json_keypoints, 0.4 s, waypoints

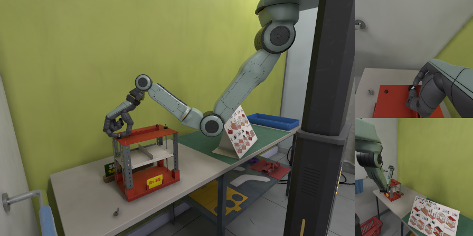R 521 451 262, -11 7 -99, 64 76 -2, 5, tips 24 38 129, 24 70 130, 8 54 76, -14 52 68. Base. Camera -204 792 528, 70 -67 -24, -70 -72 -2
{"arm": {"points": [534.1, 442.4, 380.7, 513.3, 441.7, 261.9, 529.1, 460.4, 261.6], "thumb": [23.6, 38.3, 129.3], "index": [24.3, 69.7, 130.1], "middle": [8.4, 54.3, 76.3], "ring": [-13.8, 52.1, 67.7]}, "base": [0.0, 0.0, 0.000]}

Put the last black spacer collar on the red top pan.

{"arm": {"points": [537.0, 442.7, 378.2, 513.5, 441.2, 259.7, 531.2, 462.7, 259.2], "thumb": [23.3, 35.5, 129.3], "index": [24.3, 72.2, 130.1], "middle": [8.5, 54.3, 76.2], "ring": [-13.8, 52.2, 67.6]}, "base": [0.1, 0.0, 0.000]}
